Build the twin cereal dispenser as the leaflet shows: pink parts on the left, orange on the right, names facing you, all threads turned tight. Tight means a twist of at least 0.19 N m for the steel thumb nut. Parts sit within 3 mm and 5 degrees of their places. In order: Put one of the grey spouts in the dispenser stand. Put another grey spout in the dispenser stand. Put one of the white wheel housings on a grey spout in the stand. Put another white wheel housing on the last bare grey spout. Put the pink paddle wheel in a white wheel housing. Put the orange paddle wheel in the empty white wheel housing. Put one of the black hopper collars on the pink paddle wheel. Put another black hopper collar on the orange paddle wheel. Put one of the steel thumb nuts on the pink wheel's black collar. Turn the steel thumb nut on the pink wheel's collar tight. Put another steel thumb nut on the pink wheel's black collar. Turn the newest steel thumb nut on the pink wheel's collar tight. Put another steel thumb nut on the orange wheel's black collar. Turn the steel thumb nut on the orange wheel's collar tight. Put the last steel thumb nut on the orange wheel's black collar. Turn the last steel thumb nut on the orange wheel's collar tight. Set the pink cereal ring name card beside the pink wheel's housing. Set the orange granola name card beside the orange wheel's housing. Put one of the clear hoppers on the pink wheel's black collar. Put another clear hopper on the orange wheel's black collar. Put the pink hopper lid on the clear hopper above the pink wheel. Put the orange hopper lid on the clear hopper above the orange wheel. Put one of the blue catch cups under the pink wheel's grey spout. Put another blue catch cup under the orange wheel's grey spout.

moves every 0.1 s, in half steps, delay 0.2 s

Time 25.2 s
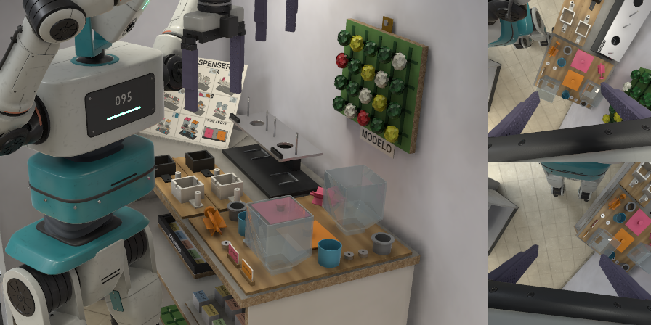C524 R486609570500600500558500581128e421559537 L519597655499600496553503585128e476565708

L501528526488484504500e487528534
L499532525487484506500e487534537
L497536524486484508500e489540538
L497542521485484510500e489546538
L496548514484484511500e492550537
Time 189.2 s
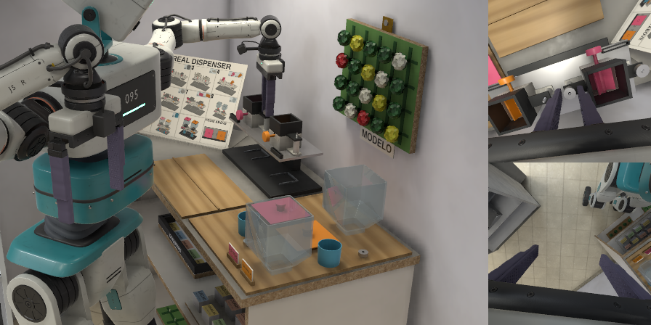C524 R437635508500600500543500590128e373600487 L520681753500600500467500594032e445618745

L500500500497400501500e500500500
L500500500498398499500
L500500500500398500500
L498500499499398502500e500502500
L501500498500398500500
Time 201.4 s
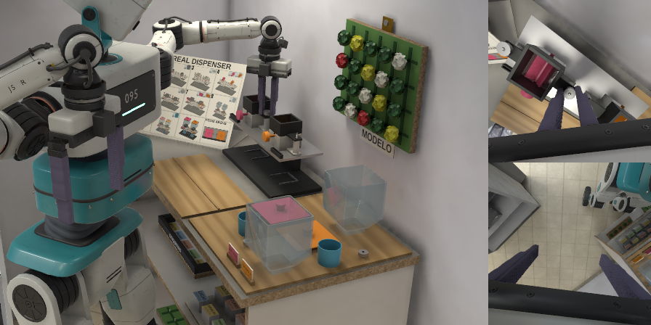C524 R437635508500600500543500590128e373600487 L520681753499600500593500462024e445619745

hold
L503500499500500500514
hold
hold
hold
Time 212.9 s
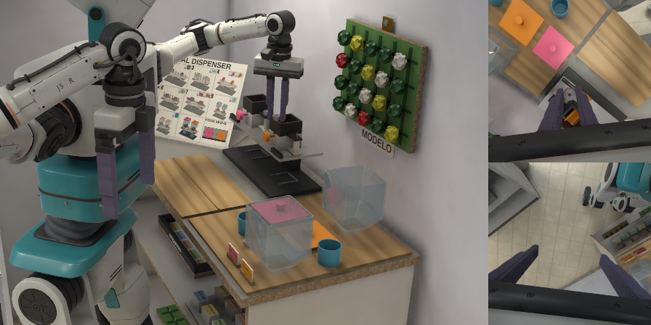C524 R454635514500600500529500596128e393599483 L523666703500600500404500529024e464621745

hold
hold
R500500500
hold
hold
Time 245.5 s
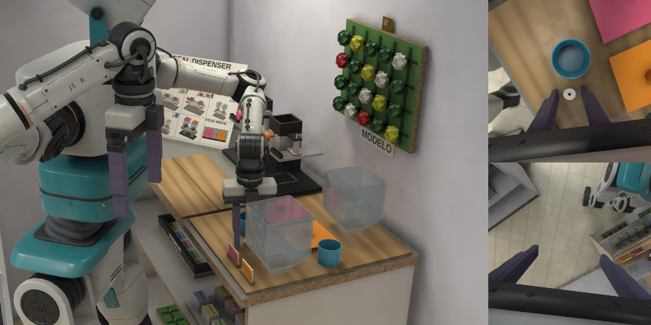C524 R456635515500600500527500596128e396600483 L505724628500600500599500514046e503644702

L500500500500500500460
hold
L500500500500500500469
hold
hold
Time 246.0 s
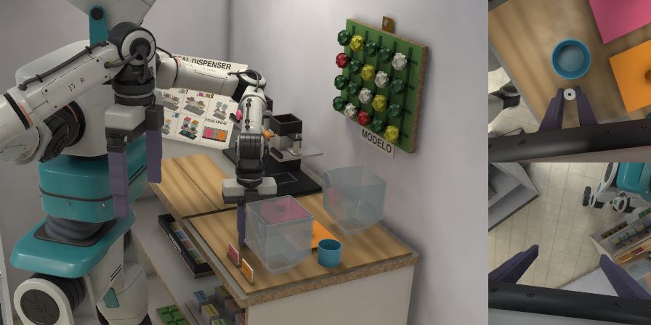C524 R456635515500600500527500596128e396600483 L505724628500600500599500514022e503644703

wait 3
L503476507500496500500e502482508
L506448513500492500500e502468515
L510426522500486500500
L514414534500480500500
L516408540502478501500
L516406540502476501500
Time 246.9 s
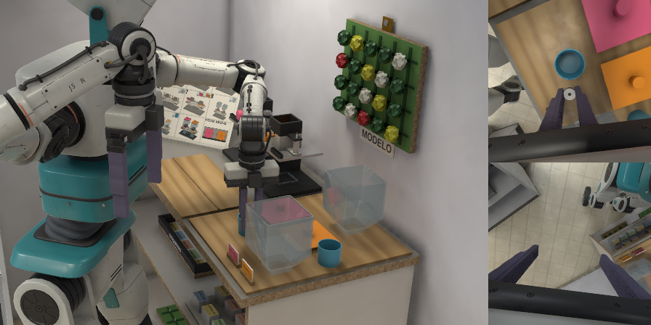C524 R456635515500600500527500596128e396600483 L507712632501600499597500523022e503638706

L517406538502476501500
L518406539502476501500
L517408541502476501500e484454530
L518410544500476500500
L524418554500472500500
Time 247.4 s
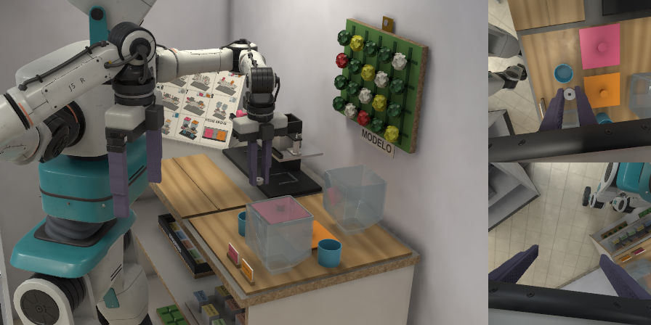C524 R456635515500600500527500596128e396600483 L512685643501600500590500545022e499627716

L529430564502468501500
L531450572502466501500
L533468576502464501500
L535484582500464500500
L535494584500464500500
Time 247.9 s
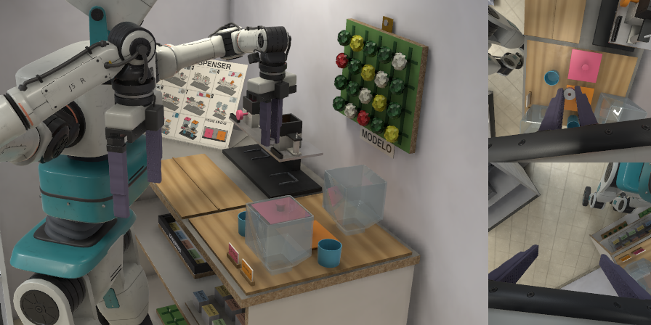C524 R456635515500600500527500596128e396600483 L519666661500600500572500569022e491619726

L535500584503464499500
L536504583503464499500
L538506584501464498500
L537506586501464498500e469498521
L535508584501466498500e477496514
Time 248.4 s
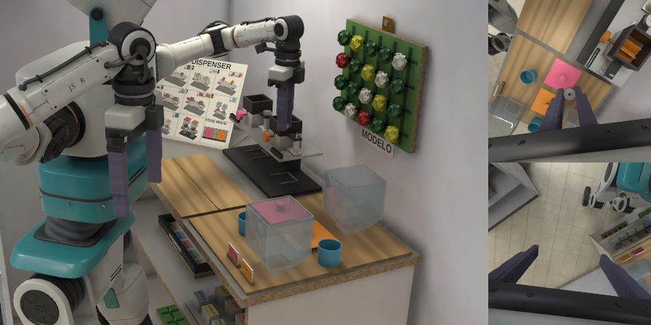C524 R456635515500600500527500596128e396600483 L529665684500600500544501590022e481620736

L536510580500466500500e481500512
L530518567500472500500
L521526550503480499500
L511534525503488499500
L503536507501496498500
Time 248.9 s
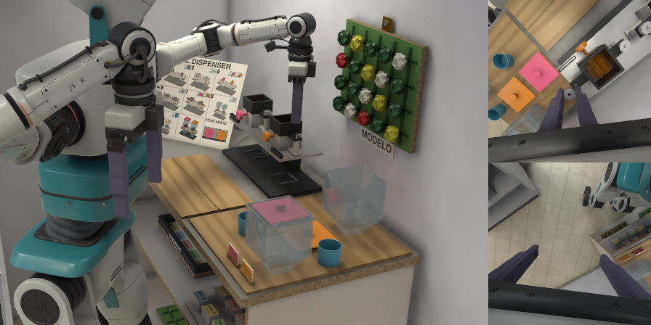C524 R456635515500600500527500596128e396599483 L538669705499600499515501599022e475620740

L500522500
hold
hold
hold
L500506500
L502514501
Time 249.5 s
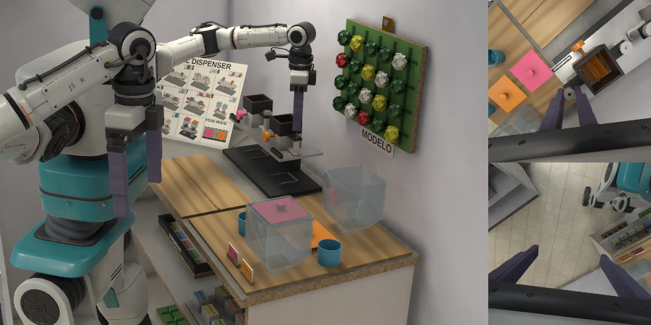C524 R456635515500600500527500596128e396599483 L539675707500600500512500599022e473621741

L502518501
L500516500499500502500
L498518499
L501518498
L500512500
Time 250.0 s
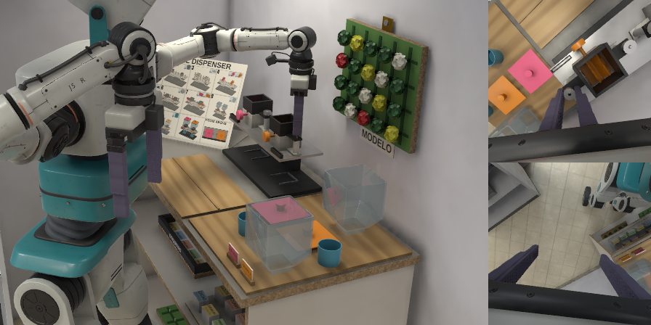C524 R456635515500600500527500596128e396599483 L539679707500600500512500599022e473622741

hold
hold
L500502500500544500500
L500502500500588500500
L500502500500602500500
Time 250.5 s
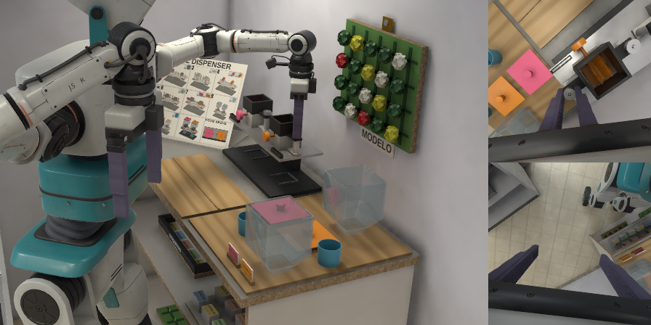C524 R456635515500600500527500596128e396599483 L539680707500600500516500599022e473622741

L500502500500602500500
L500502500500602500500
L500502500498602499500
L500502500498602499500
Re502500501 L500502500500604500500e499494502
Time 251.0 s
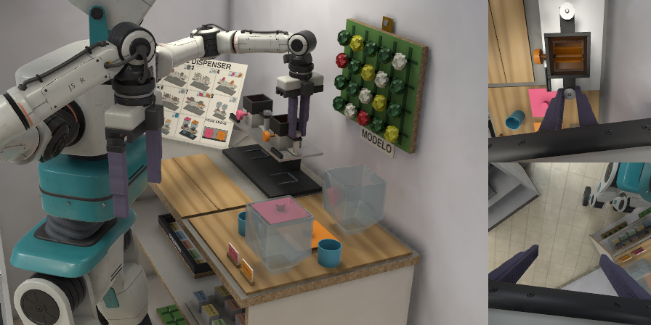C524 R456635515500600500527500596128e396599483 L539681707500600500591500542022e473623741

L500502500500604500500
L500502500500602500500
L500502500500602500500
L500502500498594499510
L500502500500558500500
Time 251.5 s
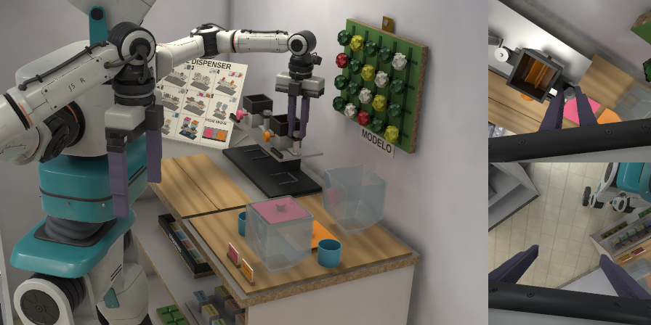C524 R456635515500600500527500596128e396600483 L539681707500600500585500447022e473622741

L500502500500520500500
hold
hold
hold
L500500500500492500500
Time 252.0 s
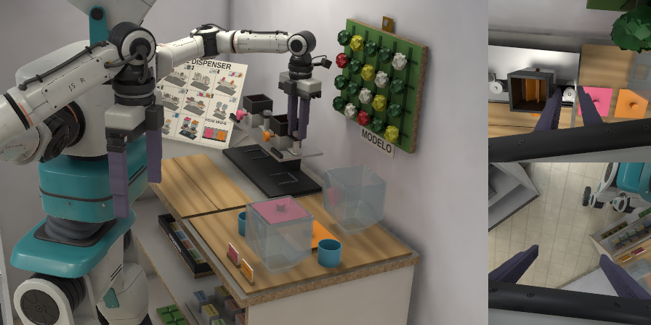C524 R456635515500600500527500596128e396600483 L539681707500600500560500420032e473623741

L500498500500456500500
L500498500500418500500
L500498500500402500500
L503498499500398500500
L500498500500398500500e503496499
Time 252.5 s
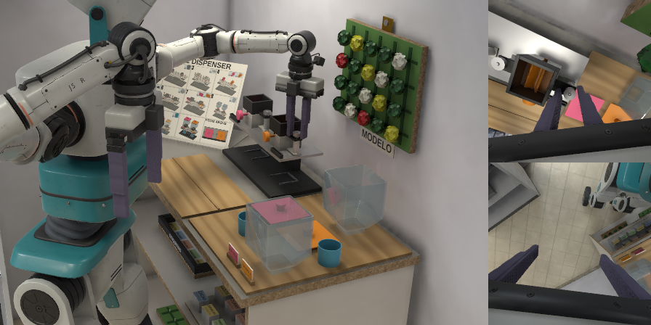C524 R456635515500600500527500596128e396600483 L539681707500600500588500452032e473623741

L500498500500400500500
L500498500500398500500
L500500500500398500500
L500500500500400500500
L500500500499398502500
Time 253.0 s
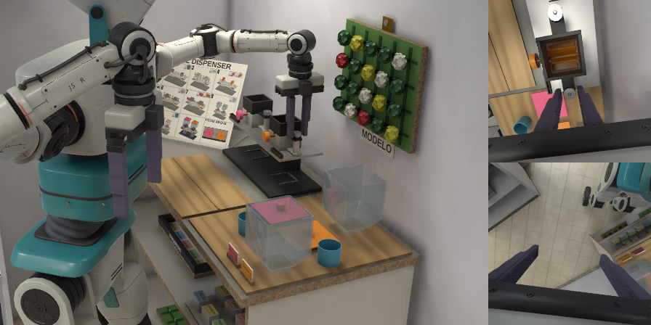C524 R456635515500600500527500596128e396599483 L539680707500600500588500547032e473622741

L500500500499398502500
Re500502500 L500500500500400500500e500494500
L500500500500398500500
L500500500500398500500
L499500502499398502500
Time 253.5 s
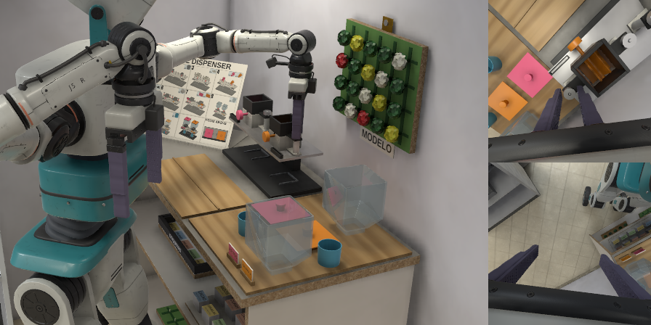C524 R456635515500600500527500596128e396599483 L540680707500600500511500599032e473622741

L500500500499398502500
L500500500500400500500
L500500500500400500500
L500500500500398500500
L500500500500398500500e502496501
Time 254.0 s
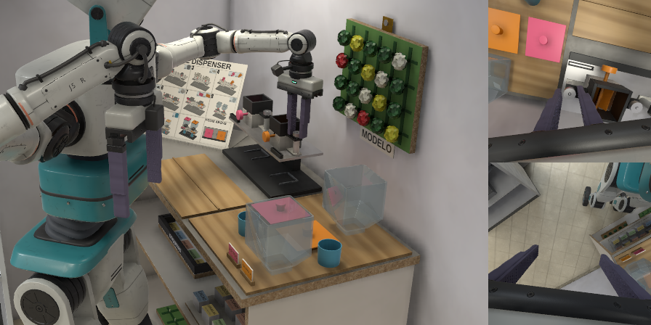C524 R456635515500600500527500596128e396599483 L539680707500600500423500564032e473623741

L500500500500398500500
L500500500500398500500
L500502500500400500500
L500500500500406500500
L500500500500442500500
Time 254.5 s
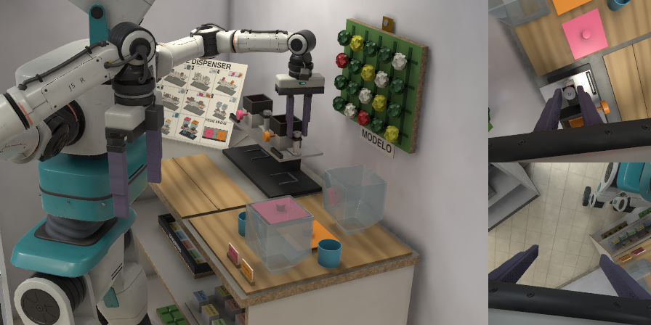C524 R456635515500600500527500596128e396599483 L539680707500600500404500471032e473622741

hold
L500500500500498500500
L500500500500500500468
hold
hold
hold
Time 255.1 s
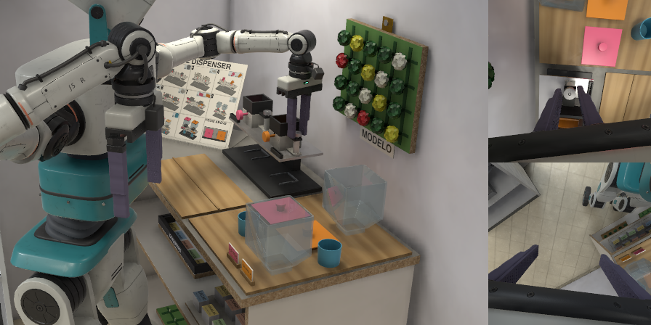C524 R456635515500600500527500596128e396599483 L539680707500600500420500440032e473623741

L500500500500508500500
L500500500500544500500
L500502500500582500500
Re499500502 L500502500500598500500e500494500
L500502500500600500500
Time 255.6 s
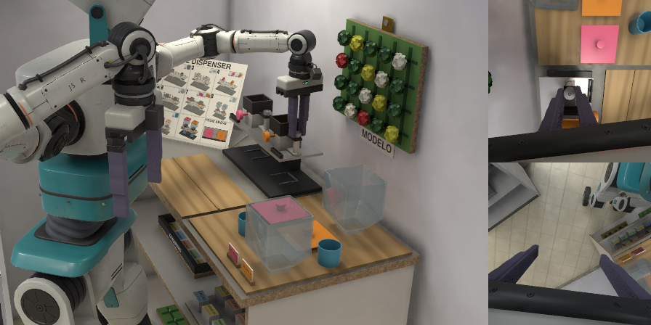C524 R456635515500600500527500596128e396599483 L539680707500600500412500452022e473623741

L500504500500602500500
L500504500500602500500
L500504500500602500500
L500504500500602500500
L500504500500602500500
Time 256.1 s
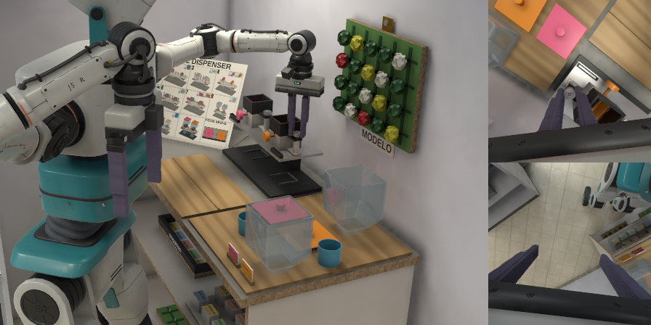C524 R456635515500600500527500596128e396599483 L539680707500600500411500545022e473622741

L500504500500602500500
L500504500500602500500
L500504500500600500500e501496503
L500504500500600500500
L500504500500602500500
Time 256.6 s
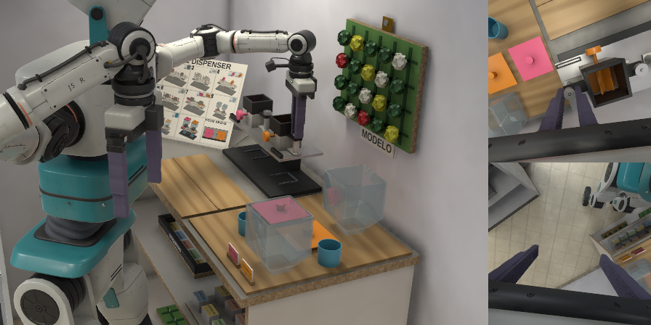C524 R456635515500600500527500596128e396599483 L539680707500600500488500599022e473623741

L500504500500602500500
L500504500500602500500
L500504500500602500500
L500504500500602500500
L500504500500602500500
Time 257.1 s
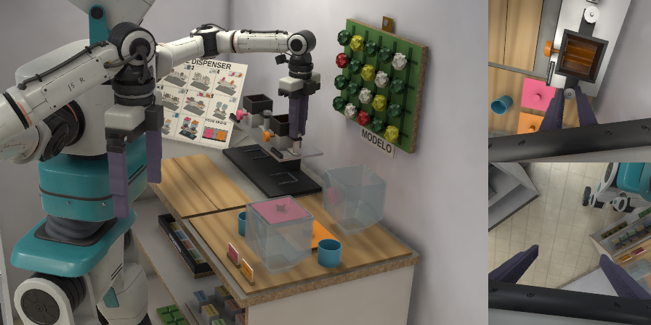C524 R456635515500600500527500596128e395599483 L539680707500600500576500565022e473623741

Re500502500 L500504500500602500500e500494500
L500504500500602500500
L500504500500600500500
L500504500500600500500
L500504500500594500510
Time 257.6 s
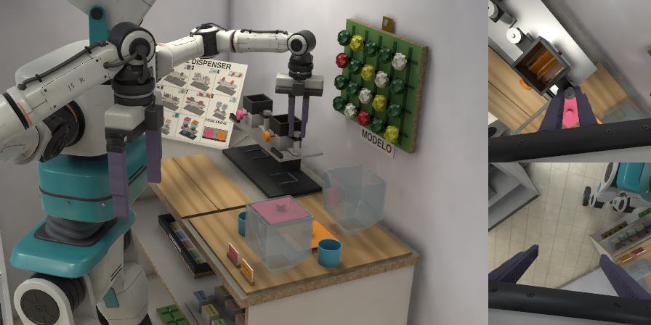C524 R456635515500600500527500596128e396599483 L539680707500600500596500473022e473622741

L500504500500560500500
hold
hold
hold
hold
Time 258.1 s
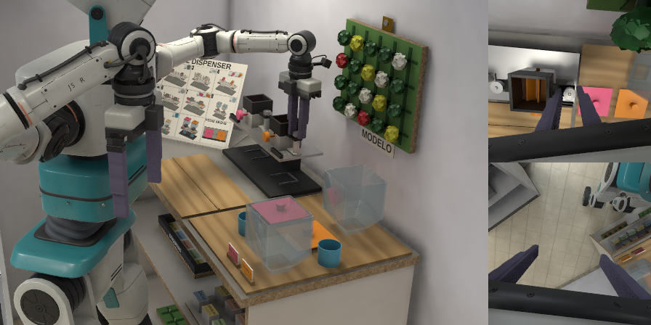C524 R456635515500600500527500596128e396599483 L539681707500600500560500420032e473623741

L500500500500456500500
L501498498500412500500
L501498498500400500500
L500498500500400500500
L499498502500398500500
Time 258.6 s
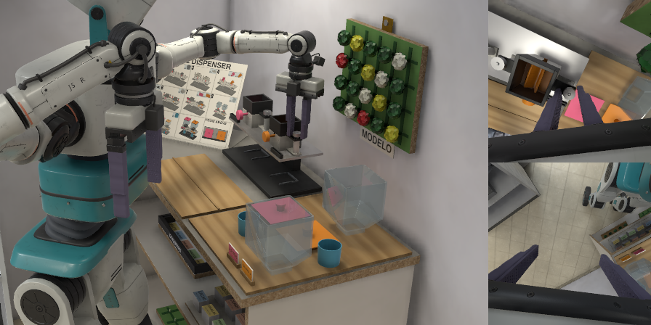C524 R456635515500600500527500596128e396599483 L540681707500600500588500453032e473623741

Re500500500 L500498500500398500500e500494500
L500500500500398500500
L500500500500398500500
L500500500499400502500
L500500500499400502500
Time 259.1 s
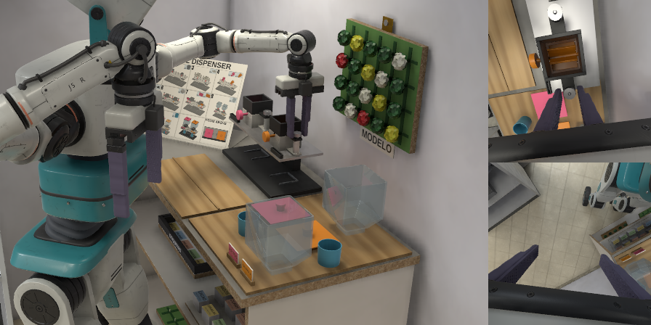C524 R456635515500600500527500596128e396599483 L539680707500600500588500547032e473622741

L500500500500398500500
L500500500500398500500
L500500500500398500500
Re500500500 L500500500500398500500e500494500
L500500500500400500500
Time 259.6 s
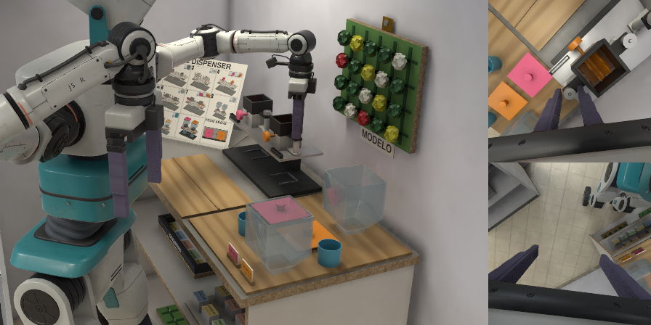C524 R456635515500600500527500596128e396599483 L539680707500600500510500599032e473623741

L500500500500400500500
L500500500499398502500
L500500500500398500500
L500500500500398500500
L500500500500398500500
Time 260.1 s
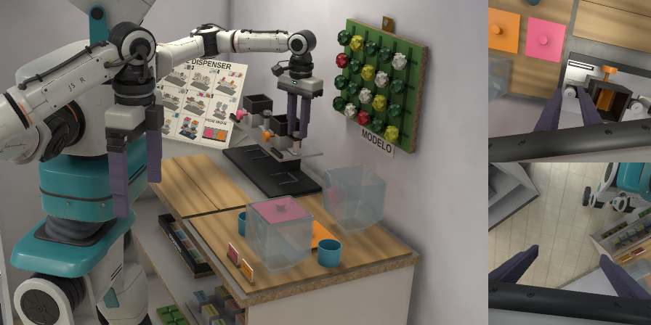C524 R456635515500600500527500596128e396599483 L540680707500600500423500564032e473622741

L500500500500400500500
L500500500500400500500
Re500500500 L500500500500398500500e497494501
L500500500500406500500
L500500500500442500500
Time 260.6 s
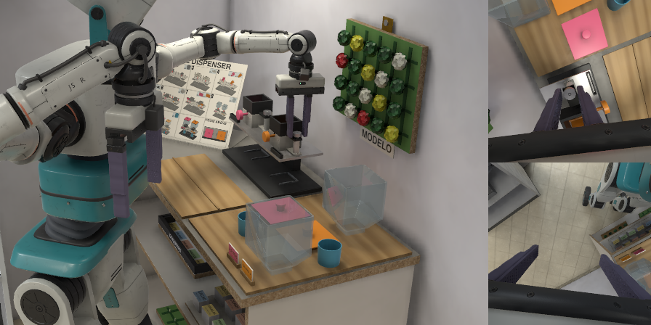C524 R456635515500600500527500596128e396599483 L539680707500600500404500472032e473623741

L500500500500480500500
L500500500
L500500500500500500468
hold
hold
hold
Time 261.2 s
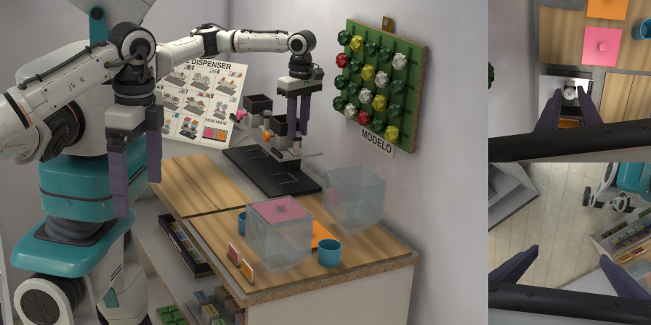C524 R456635515500600500527500596128e396599483 L539680707500600500421500439032e473622741

hold
hold
L500500500500508500500
L500500500500544500500
L500500500500582500500
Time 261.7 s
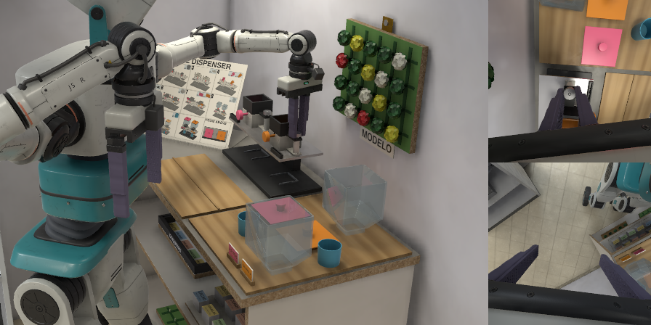C524 R456635515500600500527500596128e396599483 L539680707500600500420500440022e473622741

L500500500498598499500
L500500500498602499500
L500500500500602500500
L500500500500602500500
L500500500500602500500
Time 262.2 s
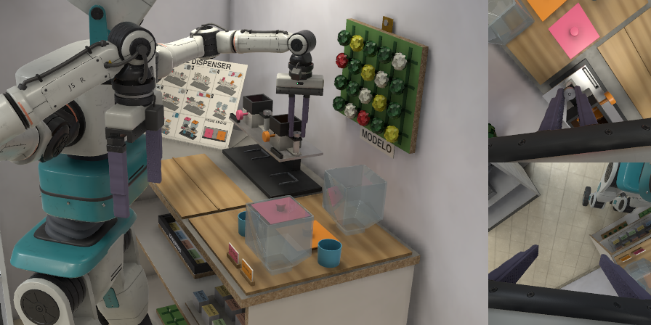C524 R456635515500600500527500596128e396599483 L539680707500600500401500517022e473623741

L500500500500602500500e499494502
L500500500500602500500
L500500500500602500500
L500500500500600500500
L500500500498600499500
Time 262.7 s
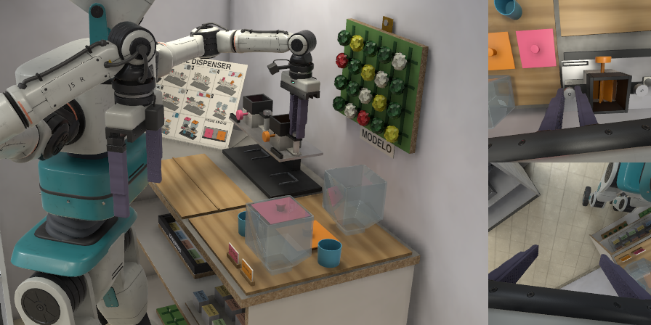C524 R456635515500600500527500596128e395599483 L539680707500600500460500592022e473622741

L500500500498602499500
L500500500500602500500
L500500500500602500500
L500500500500602500500
L500500500500602500500
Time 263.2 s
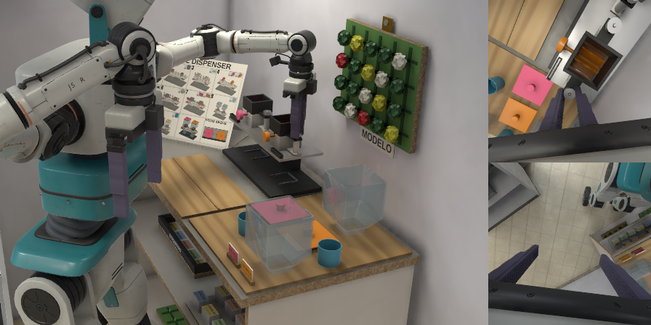C524 R456635515500600500527500596128e395599483 L539680707500600500554500584022e473623741

Re499500502 L500500500500602500500e499494502
Re504506500 L500500500500602500500
L500500500500600500500
L501500498498600499500
L500500500498602499500
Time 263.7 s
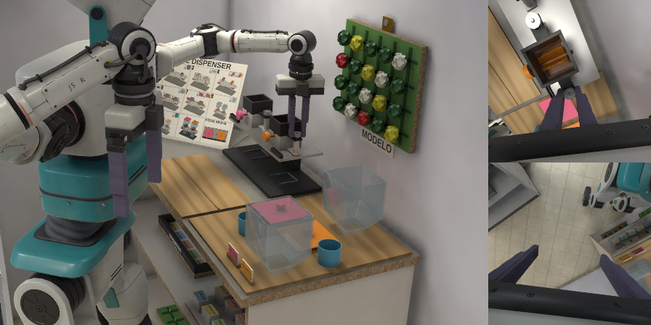C524 R456635515500600500527500596128e396599483 L539681707500600500600500502022e473622741

L500500500500602500500
L500500500500594500510
L500500500500558500500
L500500500500520500500
hold
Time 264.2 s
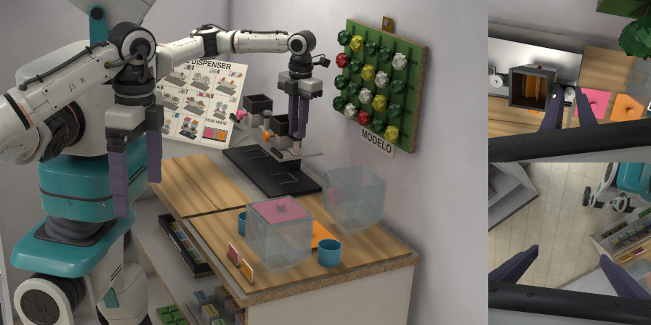C524 R456635515500600500527500596128e396600483 L539681707500600500563500422022e473623741

hold
hold
L500500500500492500500
L500500500500456500500
L500500500500418500500e500494500
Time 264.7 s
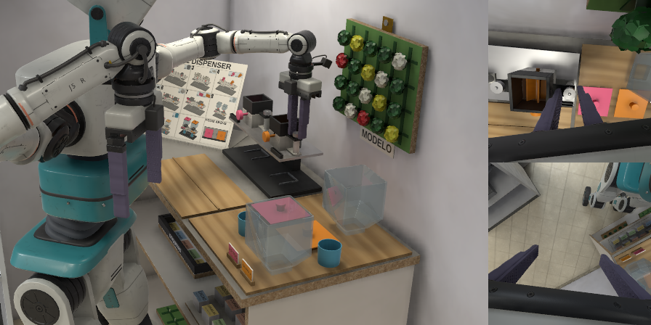C524 R456635515500600500527500596128e396600483 L539681707500600500561500421032e473623741

L500500500500402500500
L500500500500398500500
L500500500500398500500
L500500500500398500500
L500500500500398500500
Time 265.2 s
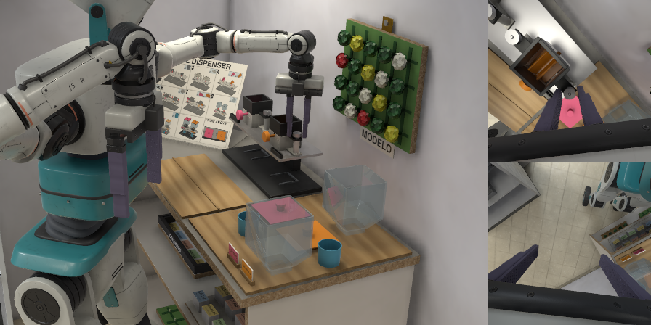C524 R456635515500600500527500596128e396599483 L539680707500600500599500490032e473622741

L500500500500400500500
L500500500499400502500
L500500500499398502500
Re499500502 L500500500500398500500e500494500
L500500500502398501500
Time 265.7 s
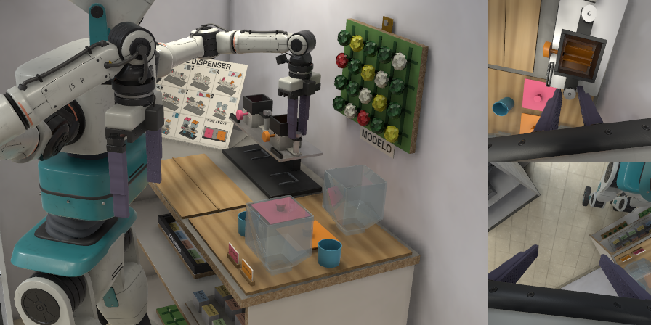C524 R456635515500600500527500596128e396599483 L539681707500600499564501577032e473623741

L500498500500398500500
L500502500500400500500
L500500500500400500500
L500500500500398500500
L500500500500398500500
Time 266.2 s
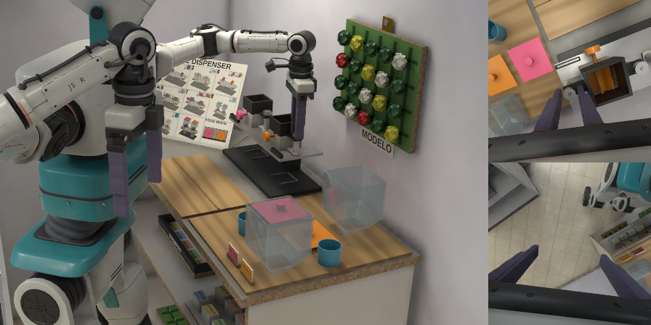C524 R456635515500600500527500596128e396599483 L539681707500600500472500596032e473622741

L500500500500398500500
L500500500500398500500
Re502500501 L500500500500400500500e499494502
L500500500500400500500
L500498500498398499500
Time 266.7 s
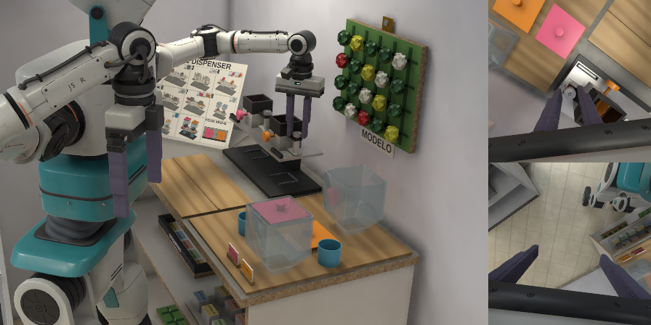C524 R456635515500600500527500596128e396599483 L539681707500600500404500529032e473623741

L498502499498398499500
L500500500500406500500
L500500500500442500500
hold
L500500500500498500500
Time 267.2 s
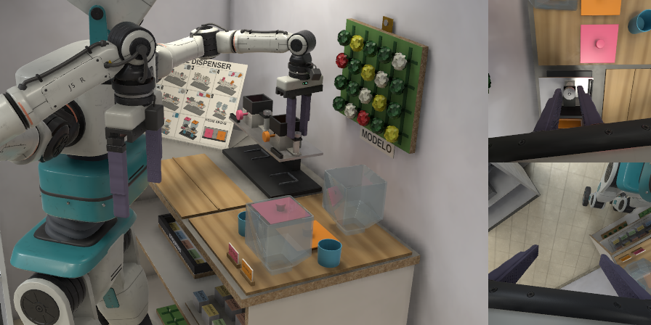C524 R456635515500600500527500596128e396599483 L539680707500600500418500442032e473623741

L500500500500500500468
hold
hold
hold
hold
hold
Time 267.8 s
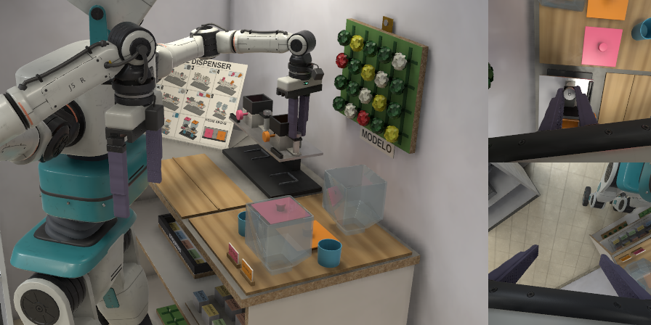C524 R456635515500600500527500596128e396599483 L539681707500600500420500440022e473623741

L500500500500544500500
L500500500500588500500
L500500500500600500500
L500500500500600500500
Re500500500 L500500500500602500500e500494500
L500500500500602500500
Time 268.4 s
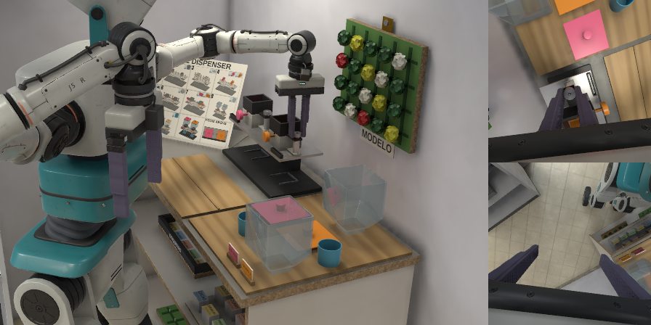C524 R456635515500600500527500596128e396599483 L539681707500600500401500488022e473623741

L500500500500602500500
L500500500500602500500
L500500500500602500500
L500500500500602500500
L500500500500600500500
